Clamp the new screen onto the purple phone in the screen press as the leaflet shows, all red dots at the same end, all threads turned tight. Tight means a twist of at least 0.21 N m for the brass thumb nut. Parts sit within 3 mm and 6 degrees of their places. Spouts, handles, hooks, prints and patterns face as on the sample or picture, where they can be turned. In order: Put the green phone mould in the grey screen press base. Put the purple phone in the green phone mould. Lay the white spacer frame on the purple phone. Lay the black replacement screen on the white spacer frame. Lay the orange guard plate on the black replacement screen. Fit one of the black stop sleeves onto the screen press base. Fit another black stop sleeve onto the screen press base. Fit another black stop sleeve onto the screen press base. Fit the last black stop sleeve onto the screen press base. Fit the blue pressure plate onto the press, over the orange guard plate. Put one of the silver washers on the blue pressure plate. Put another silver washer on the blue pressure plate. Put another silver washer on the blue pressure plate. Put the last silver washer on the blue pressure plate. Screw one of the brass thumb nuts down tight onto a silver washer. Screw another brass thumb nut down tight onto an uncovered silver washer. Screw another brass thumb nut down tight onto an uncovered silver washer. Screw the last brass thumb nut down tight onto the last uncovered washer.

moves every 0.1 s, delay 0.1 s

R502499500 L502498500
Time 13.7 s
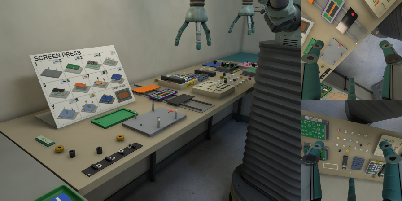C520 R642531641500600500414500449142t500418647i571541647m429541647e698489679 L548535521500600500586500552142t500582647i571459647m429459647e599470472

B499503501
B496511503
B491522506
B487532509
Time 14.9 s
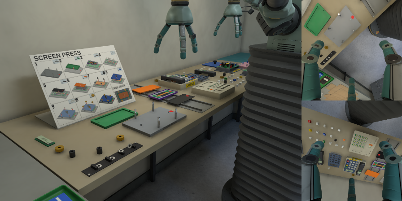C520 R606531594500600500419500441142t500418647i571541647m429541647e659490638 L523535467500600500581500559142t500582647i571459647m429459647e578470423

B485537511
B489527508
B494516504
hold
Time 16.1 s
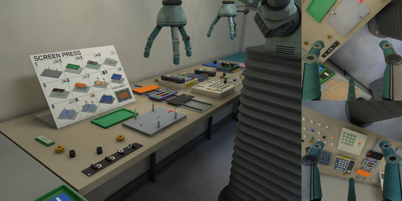C520 R597531581500600500421500439142t500418647i571541647m429541647e649489626 L517535452500600500579500561142t500582647i571459647m429459647e574470410

R502499501 L495505508500499500500t500494500i495503500m505503500
L486514515500498500500t500488500i489506500m511506500
L475526525500497500500t500489500i490506500m510506500
L467535533500496500500t500497501i496503502m504503502
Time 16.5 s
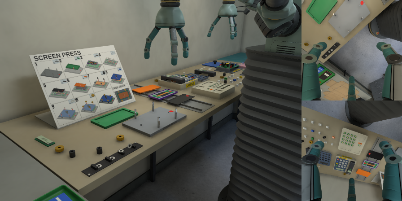C520 R597531582500600500420500439142t500418647i571541647m429541647e649489626 L514539456500600500578500562126t500571647i561465647m439465647e568472412

L462541540500495500500t500487502i482511503m518510503
R502499500 L460543543500495501500t500500499i499501499m501501499e442541527
L460544544500495501500t500501499
L459543544500495501500t500498500i498501499m502501499
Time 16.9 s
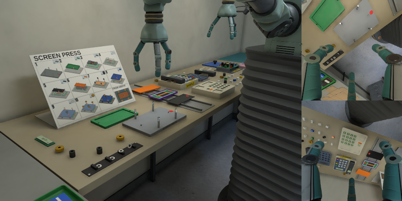C520 R597531582500600500420500439142t500418647i571541647m429541647e649489626 L501552469501600500575500566116t500568647i556468648m444468648e551483420

L459543545500495501500t500501500i503498499m497498499
L458544544500495501500t500501499
L459545544500495501500i505497499m495497499
L459546543501494501500
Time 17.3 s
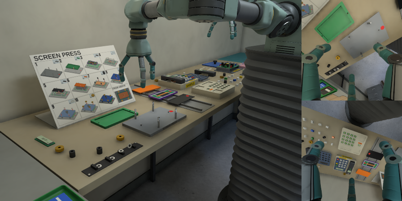C520 R597531582500600500420500439142t500418647i571541647m429541647e649489626 L487566483500600499571500570119t500568647i558467647m442467647e535503432

L460546543501494501500
L462547542500495501500
L468551537500496501500
L475554530499497501500
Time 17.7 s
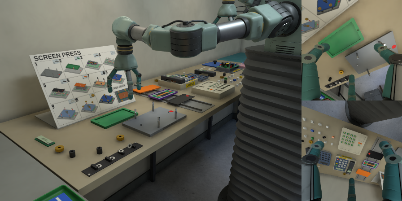C520 R597531582500600500420500439142t500418647i571541647m429541647e649489626 L476580495501600500567499574121t500568646i559466647m441466647e529522444

L484550519
L492542510
L497526503
hold
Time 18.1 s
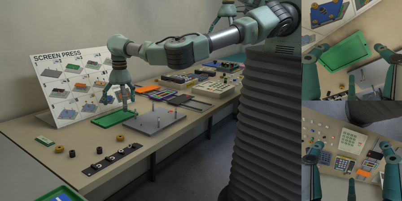C520 R597531582500600500420500439142t500418647i571541647m429541647e649489626 L470597501501600499566500575121t500569646i559466647m441466647e526535458

hold
hold
hold
hold
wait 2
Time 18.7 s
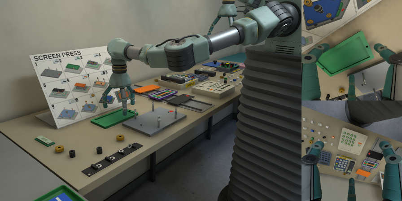C520 R597531582500600500420500439142t500418647i571541647m429541647e649489626 L470598501500600500566500575121t500569646i559466647m441466647e527536458

L503496499
hold
hold
hold
hold
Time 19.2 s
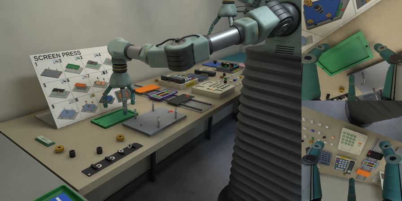C520 R597531582500600500420500439142t500418647i571541647m429541647e649489626 L470597501500600500566500575121t500569646i559466647m441466647e527535458

L502506500
L502514499501499500500
L502519500
L502519500
L502516500
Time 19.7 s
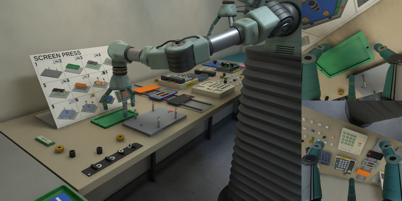C520 R597531582500600500420500439142t500418647i571541647m429541647e649489626 L470601501500600500565500576121t500568646i559466647m441466647e527537458

L502512499
L502507499
hold
L502501500
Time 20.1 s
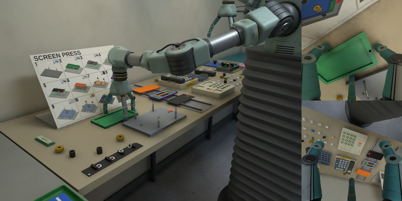C520 R597531582500600500420500439142t500418647i571541647m429541647e649489626 L471606501500600500565500576121t500569646i559466647m440466646e528539459

hold
hold
Lt500493500i495502500m505503500
hold
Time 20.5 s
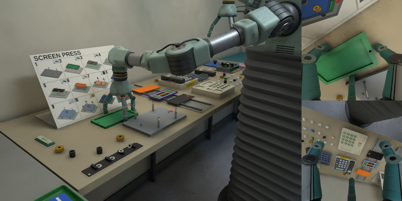C520 R597531582500600500420500439142t500418647i571541647m429541647e649489626 L471606501500600500565500576120t500567646i559466646m440466646e528539459

Lt500495500i495503500
Lt500502500i495503500m506503500
Li495503501m506503501
Li494503501m506503501
Li494503501m507504501
Lt500501500i499501500
hold
Lm506503501
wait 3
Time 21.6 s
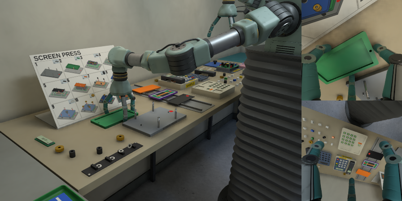C520 R597531582500600500420500439142t500418647i571541647m429541647e649489626 L470606501500600500565500576113t500566646i556469646m445469646e528539459

hold
Lt500498500i498500501m502501501
Lt500492501i490505501m510505501
Lt500486501i482509501m518510501
Lt500483500i477513499m524513499
Lm523513499
hold
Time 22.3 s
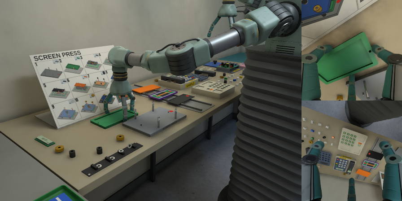C520 R597531582500600500420500439142t500418647i571541647m429541647e649489626 L470606501500600500565500576106t500561647i553470646m447470646e527539459

hold
Li478511499
Li478510499m522512499
L503500501
hold
L502499500
Lm523511499
L502498500
hold
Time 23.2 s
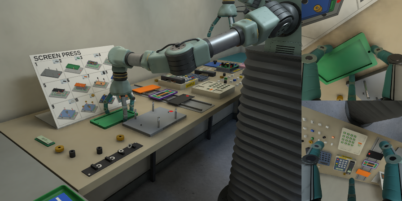C520 R597531582500600500420500439142t500418647i571541647m429541647e649489626 L470606501500600500565500576105t500560647i553470646m447470646e527539459

L503497500i477509499m524511499
L503495500
L502493500
L502487500
L501478500
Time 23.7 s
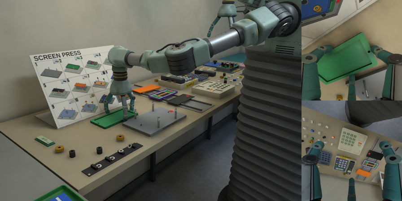C520 R597531582500600500420500439142t500418647i571541647m429541647e649489626 L471605501500600500565500576105t500559647i553470646m447470646e528539459

L504466499
L508453498t500489500i477508499m525509499
L520448496
L535451493
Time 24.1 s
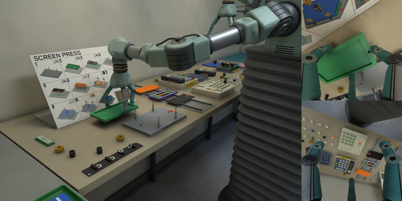C520 R597531582500600500420500439142t500418647i571541647m429541647e649489626 L472593501500600501565500576105t500559647i553470646m447470646e527532454

L550463491m524508499
L560477489
L566488488499499500500
L568494488i476507499
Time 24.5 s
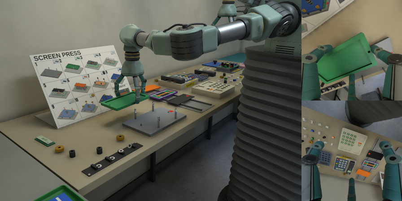C520 R597531582500600500420500439142t500418647i571541647m429541647e649489626 L488584498499600500565500576105t500559647i553470646m447470646e531521440

L568498489
L566501490
L556507491
L539513494
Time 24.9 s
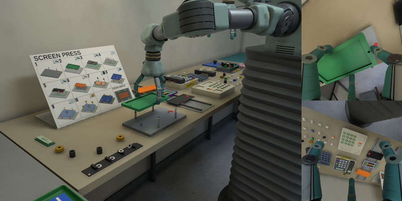C520 R597531582500600500420500439142t500418647i571541647m429541647e649489626 L506585495499600500565501576105t500559647i553469646m447470646e534507434

L522515496
Lt500490500m525507499
hold
hold
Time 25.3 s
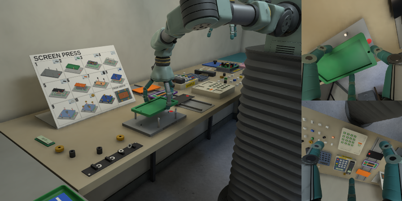C520 R597531582500600500420500439142t500418647i571541647m429541647e649489626 L513589493500600500564500576105t500559647i553469646m447470646e535501433

L502498499500500500500
hold
L502497499
hold
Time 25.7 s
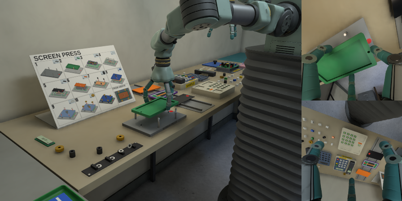C520 R597531582500600500420500439142t500418647i571541647m429541647e649489626 L513589493500600500564500577105t500559647i553469646m447469646e535501433

L501501500499500501500
L501509500497500501500
L502517500t500491500i476507499m525507499
L502523500
L502524500
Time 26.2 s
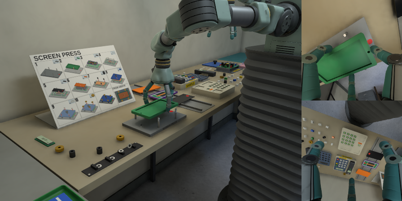C520 R597531582500600500420500439142t500418647i571541647m429541647e649489626 L513592494500600499564501576105t500559647i553469646m447469646e534504433

L502520499499501501500
L501514499
L501510499
L501506500
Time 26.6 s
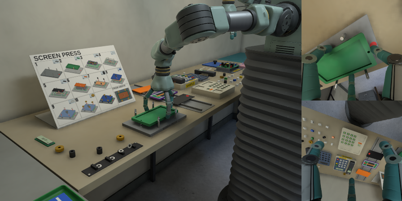C520 R597531582500600500420500439142t500418647i571541647m429541647e649489626 L513600493499600498565502576105t500559647i553469646m447469647e534511434

L502503500t500492500i475506499
hold
hold
hold
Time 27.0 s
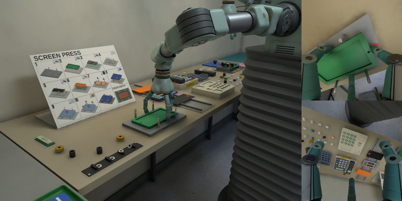C520 R597531582500600500420500439142t500418647i571541647m429541647e649489626 L513602494499600497565502576105t500559647i553469646m447469647e534513434

hold
L501498499500500500500t500496500i488503500m513504500
Lt500501500i500500501m500500501
L501498499t500502500i501499500m499499500
Lt500503500i502499500m498499500
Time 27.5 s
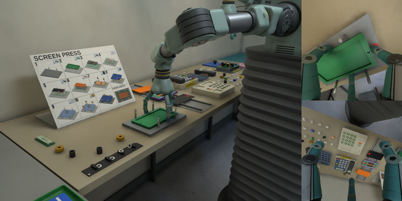C520 R597531582500600500420500439142t500418647i571541647m429541647e649489626 L513602494500600498565502576109t500560647i555468647m445468647e534513434

Lt500503500i502498500m497498500
Lt500506500i504498500m496497500
Lm498499500
Li501500500
hold
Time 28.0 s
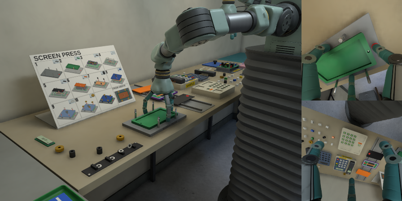C520 R597531582500600500420500439142t500418647i571541647m429541647e649489626 L513602493499600497565502576118t500566647i559466647m442466647e534513434

hold
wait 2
Rt500508500i493496500m507496500 L502487499
Rt500512500i490494500m510494500 L502474500
Rt500511500i490495500m510495500 L502456502
